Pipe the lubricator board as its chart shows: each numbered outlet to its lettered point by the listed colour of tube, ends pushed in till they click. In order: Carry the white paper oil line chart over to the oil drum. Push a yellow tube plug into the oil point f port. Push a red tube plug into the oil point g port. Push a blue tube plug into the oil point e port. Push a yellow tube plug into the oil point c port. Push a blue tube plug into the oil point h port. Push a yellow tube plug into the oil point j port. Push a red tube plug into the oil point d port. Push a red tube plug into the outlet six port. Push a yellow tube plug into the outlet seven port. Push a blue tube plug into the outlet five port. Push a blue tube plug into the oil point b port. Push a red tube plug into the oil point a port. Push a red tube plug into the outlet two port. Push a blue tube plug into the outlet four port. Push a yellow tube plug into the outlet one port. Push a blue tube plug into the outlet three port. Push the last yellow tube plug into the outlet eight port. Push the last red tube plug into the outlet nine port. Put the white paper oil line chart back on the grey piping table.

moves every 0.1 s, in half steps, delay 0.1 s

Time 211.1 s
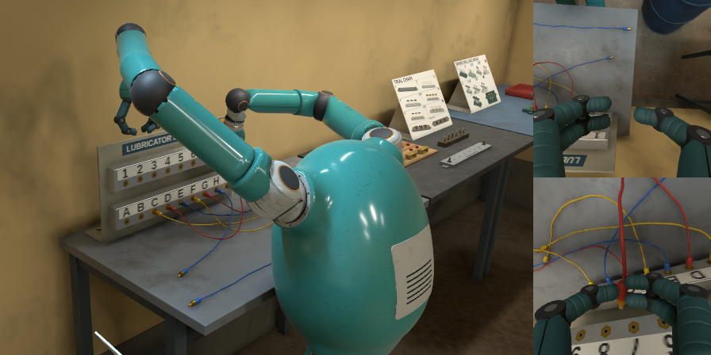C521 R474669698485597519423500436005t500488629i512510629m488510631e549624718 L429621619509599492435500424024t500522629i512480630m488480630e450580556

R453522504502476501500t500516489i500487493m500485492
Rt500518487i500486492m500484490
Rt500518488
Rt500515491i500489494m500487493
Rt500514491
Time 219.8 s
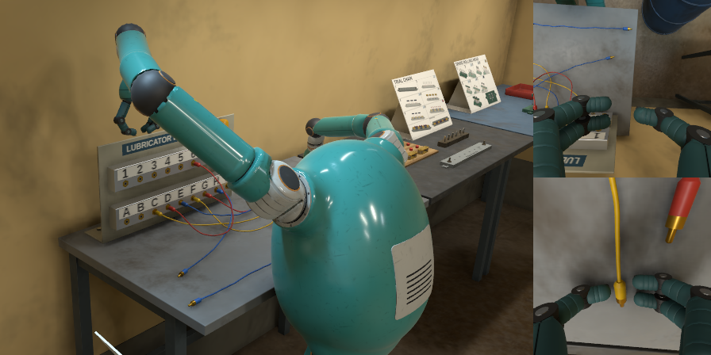C521 R560717799509597523408499540024t500479629i512519628m488520630e598642729 L429621618509599492435500424024t500522629i512480630m488480630e450580556

R503510499
Ri500502504
Rt500504500i500499503m500496500
R506510496t500505500i500498502m500495500
R507510492i500497502
Rt500503500m500495500
R506510496t500502500i500498502m500495500
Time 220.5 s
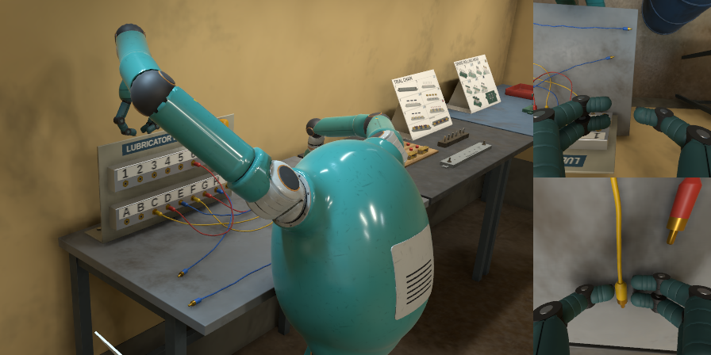C521 R560717799508597523408499540016t500483629i512517628m488516630e599641729 L429621618509599492435500424024t500522629i512480630m488480630e450580556

Rt500503500m500495500
Ri500498503m500495501
Rt500498501i500498503m500501500
Rm500501500
Ri500498502
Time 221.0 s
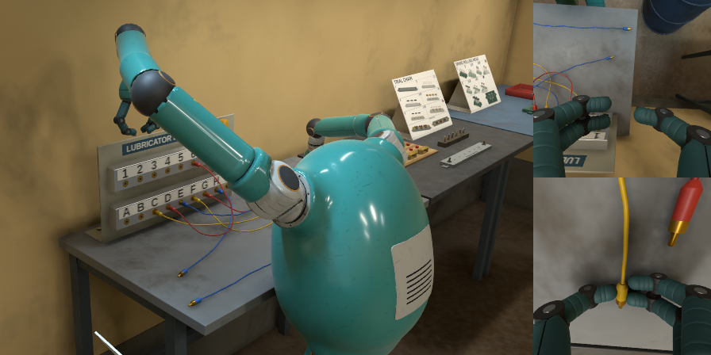C521 R560717798508597523408499540011t500485629i512514628m488512631e600641728 L429621618509599492435500424024t500522629i512480630m488480630e450580556

Ri500497502
hold
R506510500
Ri500498503
hold
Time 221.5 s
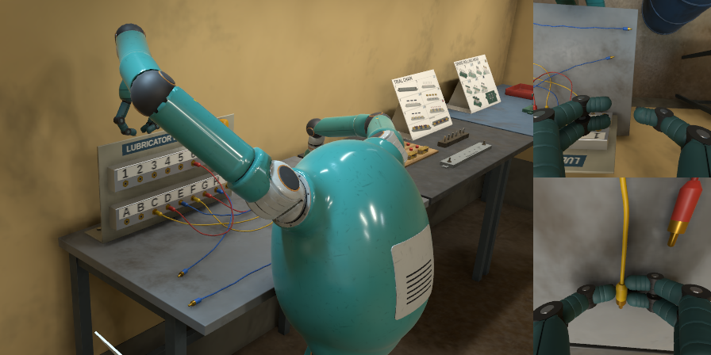C521 R560717798508597523408499540010t500484629i512511628m488512631e600641729 L429621618509599492435500424024t500522629i512480630m488480630e450580556

Ri500498502
Ri500497502
Ri500500502
Rt500508497i500497500m500494497
Rt500515491i500492496m500488493
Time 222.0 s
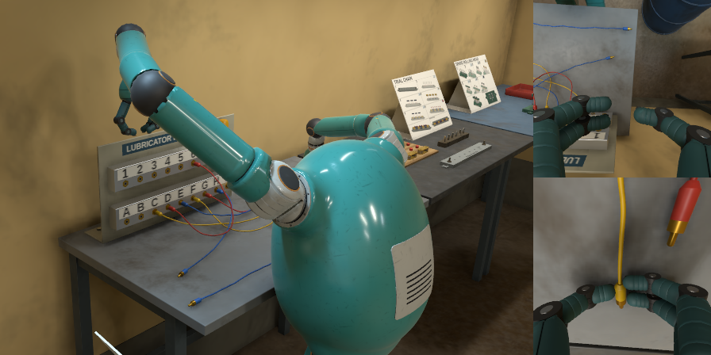C521 R560717799508597523408499540010t500484629i512509629m488512631e600641728 L429621618509599492435500424024t500522629i512480630m488480630e450580556

Rt500519487i500487493m500485490
Rt500518488m500485491
hold
Ri500486493
Rm500484491
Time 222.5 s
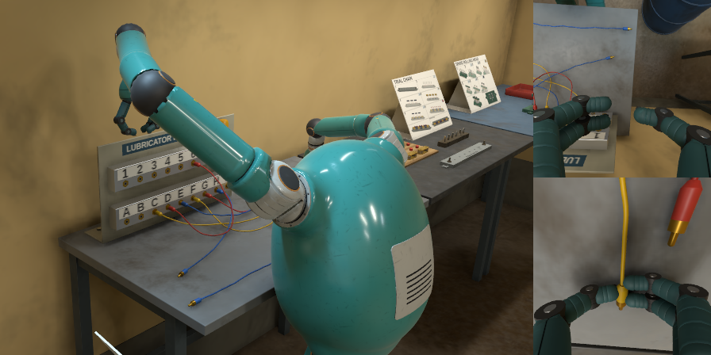C521 R560717798508597523408499540005t500488628i512509628m488510630e600641728 L429621618509599492435500424024t500522629i512480630m488480630e450580556

hold
hold
R500488494499498497500
R493462483499494497500
R469438465501486498500t500517489i500486493
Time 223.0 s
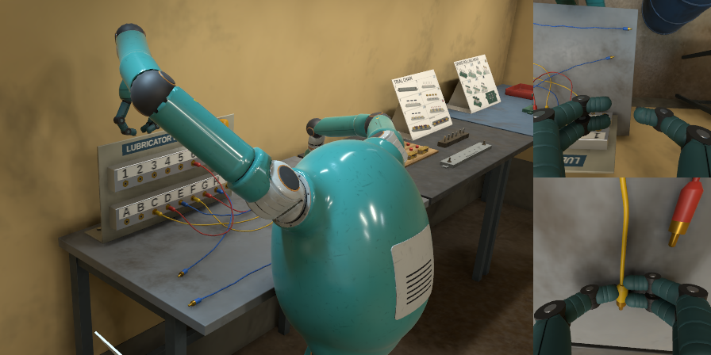C521 R561717798509597522408500539005t500488628i512509629m488510630e600641728 L429621619509599492435500424024t500522629i512480630m488480630e450580556

R449434442501478498500t500514491i500489494m500487493
R439444428500474500500t500513492i500489495m500488494
R434454424500472500500t500515490i500488493m500486492
R431460421498470499500t500517488i500486492m500484491e498476499
R431464421498470499500t500519487i500485491m500483490e489480501
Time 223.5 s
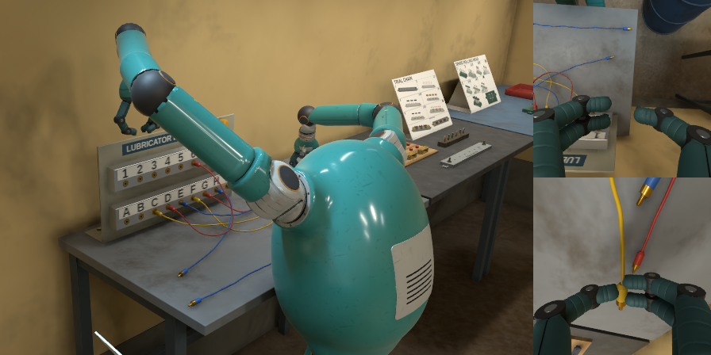C521 R545700780504597525401500517004t500488629i512508630m488510631e605630728 L429621619509599492435500424024t500522629i512480630m488480630e450580556

R431464421498470499500e485486501
R431462421498470499500t500516489i500487492m500485491
R433466422498470499500t500514491i500489494m500487493
R431464421500470500500
R431464421500470500500
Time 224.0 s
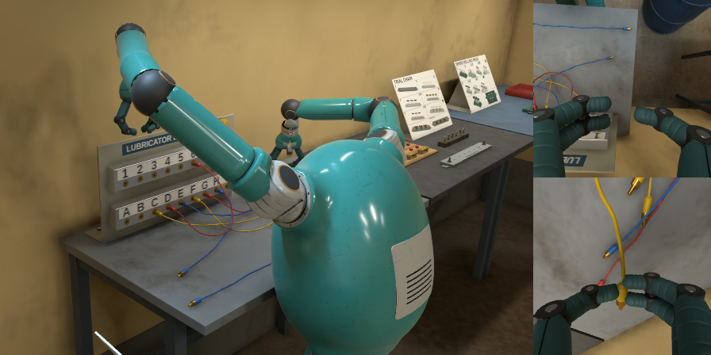C521 R527690761498597525400500491004t500488629i512508630m488510631e601628728 L429621619509599492435500424024t500522629i512480630m488480630e450580556

R429464420498470499500
R431464421498470499500e449490502
R431462421500470500500e446486499
R432462424500472500500
R430462423497470501500
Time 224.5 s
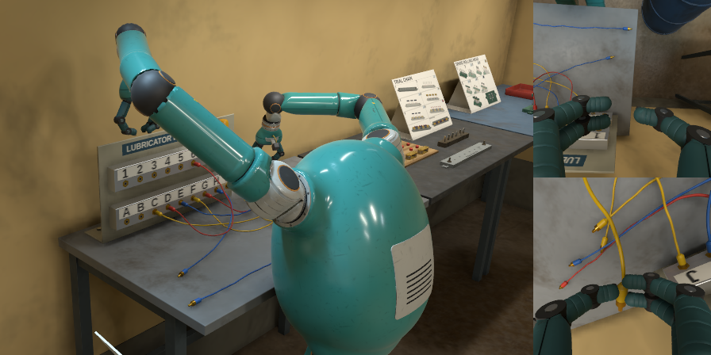C521 R506679737490597524408501461004t500488629i512508630m488510631e584625729 L429621619509599492435500424024t500522629i512480630m488480630e450579555

R431466421498470499500
R432464424500470500500
R428466424500470500500
R425474426499470502500e423488479
R425502438499472502500e428498477
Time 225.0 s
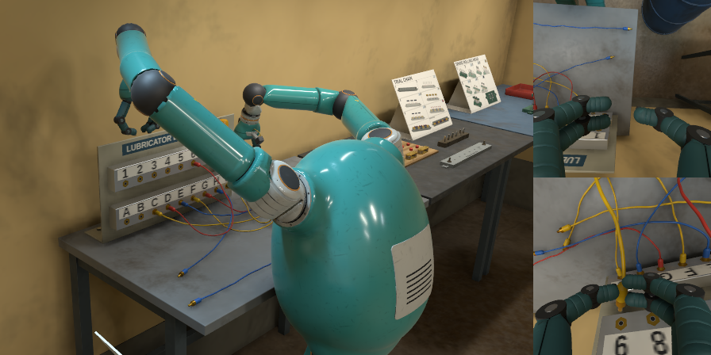C521 R488670718485597520421500438004t500488630i512508630m488510631e568624726 L429621619509599492435500424024t500522629i512480630m488480630e450580556

R431526455500478500500
R457522478500488500500
hold
R500500500
hold
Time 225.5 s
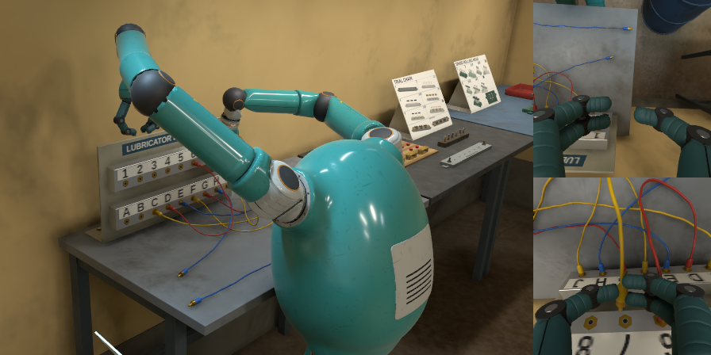C521 R474672708482597517432500426004t500488630i512508630m488510631e555625722 L429621619509599492435500424024t500522629i512480630m488480630e450580556

hold
hold
R488500511496486494500
R477500520491476489500
R477500520492482491500
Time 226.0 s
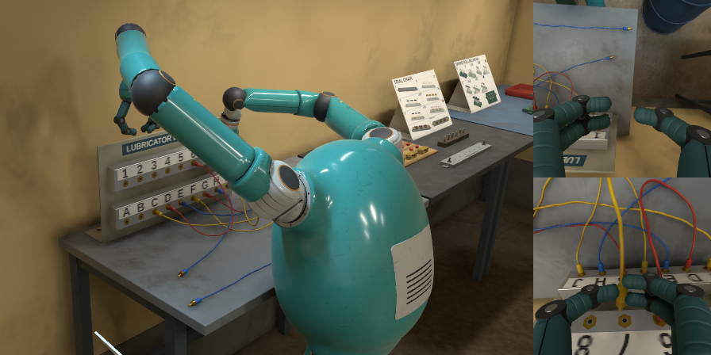C521 R473672709483597515436500424004t500488630i512508630m488510631e554625721 L429621619509599492435500424024t500522629i512480630m488480630e450580556

R482500515497492497500
R486500510
R489500509
R488500511
R487500513
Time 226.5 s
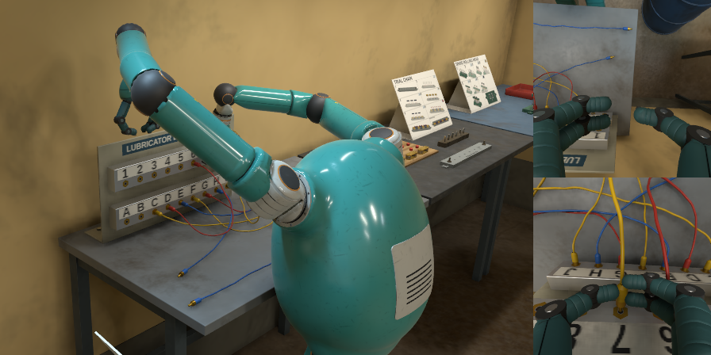C521 R469672712486599509442500418004t500488630i512508630m488510631e550626719 L429621619509599492435500424024t500522629i512480630m488480630e450580556

R491500510
R493498510502500501500t500516489i500487492m500485491
Rt500518487i500486491m500484490
Rt500519486i500484490m500482489
hold
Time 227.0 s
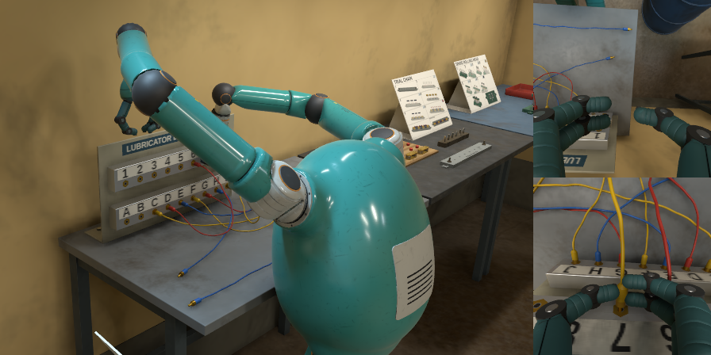C521 R468672713487599510443500418004t500489629i512508631m488510631e549626718 L430621618509599492435500424024t500522629i512480630m488480630e450580556

R490498512
R487498513
hold
hold
hold
R501498503
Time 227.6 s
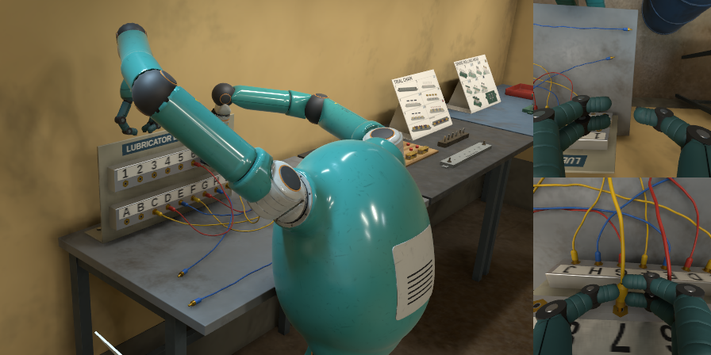C521 R468673713487599510443500418004t500489630i512508631m488510631e548626718 L430621618509599492435500424024t500522629i512480630m488480630e450580556

R514498490
R533502471
R544504460t500517488i500487492m500484491
R534502473t500515490i500489493m500486492
hold
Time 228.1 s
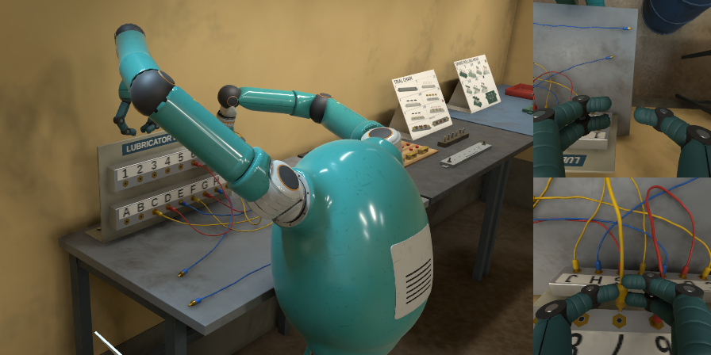C521 R475673707486598511443500418003t500488630i512508630m488510631e554626721 L429621619509599492435500424024t500522629i512480630m488480630e450580556

hold
R498500499
hold
R498498499
R486498510498500499500
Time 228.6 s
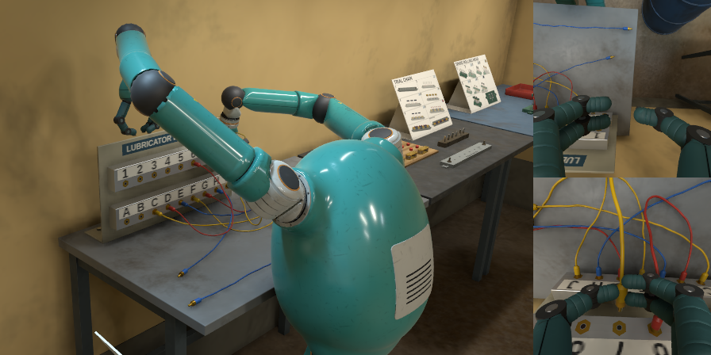C521 R475673707486598510443500418003t500488630i512508630m488510631e554626721 L429621619509599492435500424024t500522629i512480630m488480630e450580556

R472500521
R469500524501502498500
R474500521e480492489
R484498516
R490498511
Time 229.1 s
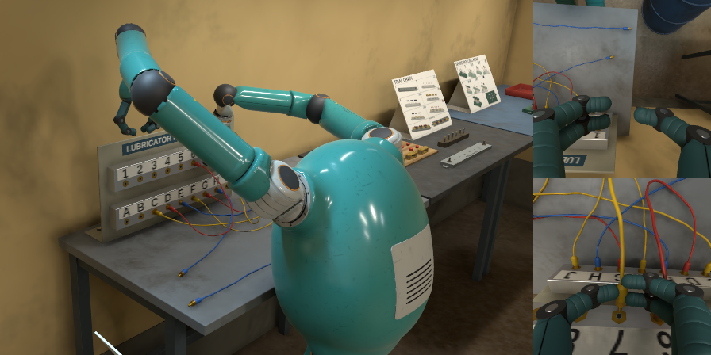C521 R470673711487599510442500419003t500488630i512508630m488510631e550626719 L429621619509599492435500424024t500522629i512480630m488480630e450580556

R488498511
R486500510
R491500510
Rt500517488i500487492m500485491
Rt500518487i500486491m500483490
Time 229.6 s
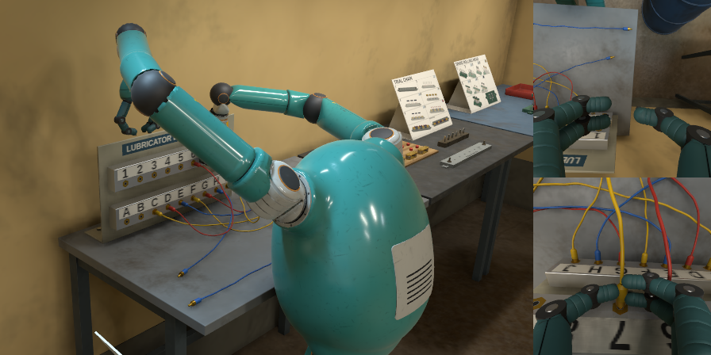C521 R467673713487599509442500418003t500488630i512508631m488510631e547626718 L430621618509599492435500424024t500522629i512480630m488480630e450580556

Rt500520485i500484489m500482488
hold
R491498508i500484490
R486498512
R482496515
R482496517501500503500
R485498514
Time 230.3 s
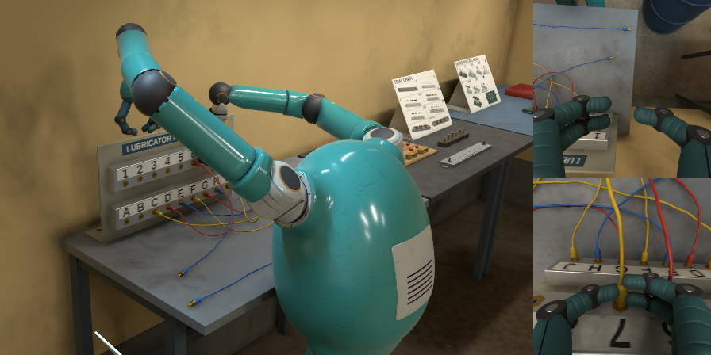C521 R466672714488599509442501418003t500488630i512508631m488510631e546626717 L430621618509599492435500424024t500522629i512480630m488480630e450580556

hold
hold
hold
hold
R494498504
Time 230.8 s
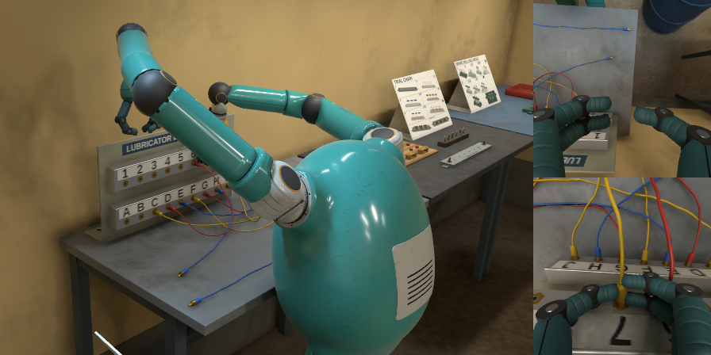C521 R466672715488599509443501418003t500488630i512508631m488510631e546626717 L430621618509599492435500424024t500522629i512480630m488480630e450580556

R503500499
R503500497
hold
Rt500517488i500487492m500484491
Rt500516489i500488492m500485491
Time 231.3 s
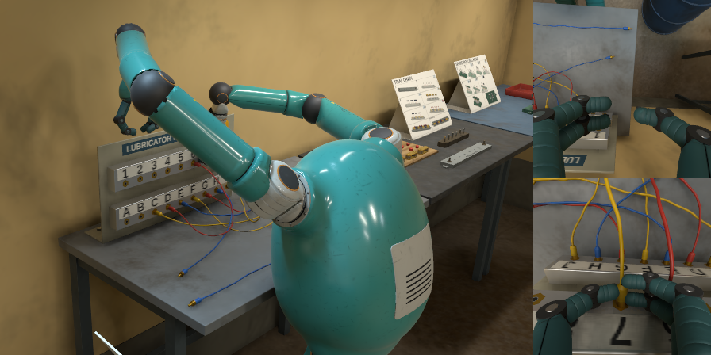C521 R466672715487599510442500418003t500488630i512507631m488510632e547626718 L429621619509599492435500424024t500522629i512480630m488480630e450580556

hold
R500500500t500511492i500493495m500490494
R497500503t500501497i500503498m500500497
Rt500494500i500510500m500507499
R497500503t500492500i500510500m500508499
R497500501t500492501i500509501m500508500
